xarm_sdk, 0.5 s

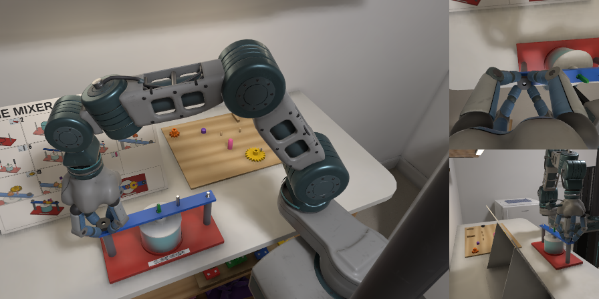R 340 452 138, 0 0 -100, -75 -66 0, 25, tips 0 -22 158, 23 0 158, 0 22 158, -22 0 158. Base. Camera -136 425 736, 66 -34 -66, -41 -91 6
arm.set_servo_cartesian([339.9, 452.3, 138.4, 179.8, -0.1, -48.4])
arm.set_gripper_position(132)
arm.move_thumb(0.0, -21.6, 158.1)
arm.move_index(22.6, 0.0, 157.8)
arm.move_middle(0.0, 22.3, 158.5)
arm.move_ring(-21.8, 0.0, 158.3)
base.move(0.0, 0.0, 0.0)

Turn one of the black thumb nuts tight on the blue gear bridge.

arm.set_servo_cartesian([340.0, 452.4, 137.8, 179.9, 0.1, -102.2])
arm.set_gripper_position(37)
arm.move_thumb(0.0, -8.3, 150.7)
arm.move_index(1.0, 0.0, 146.2)
arm.move_middle(0.0, -0.2, 146.1)
arm.move_ring(-0.8, 0.0, 146.8)
